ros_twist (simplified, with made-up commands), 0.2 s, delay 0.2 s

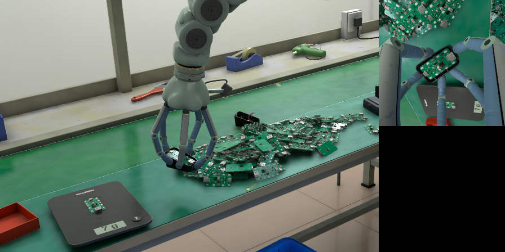R 424 560 79, 19 8 -98, -36 93 1, 35, tips 0 -33 191, 38 -12 191, 11 15 189, -11 16 189, -37 -12 191. Camera -466 1131 549, 77 -53 -35, -58 -81 -8

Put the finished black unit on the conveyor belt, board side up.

twist: {linear: {x: 0.002, y: -0.002, z: 0.001}, angular: {x: 0.00, y: 0.00, z: 0.00}}
gripper: {position: 0.020}
thumb: {thumb_x: 0.000, thumb_y: 0.000, thumb_z: 0.000}
index: {index_x: 0.000, index_y: 0.000, index_z: 0.000}
middle: {middle_x: 0.000, middle_y: 0.000, middle_z: 0.000}
ring: {ring_x: 0.000, ring_y: 0.000, ring_z: 0.000}
little: {little_x: 0.001, little_y: -0.005, little_z: 0.001}
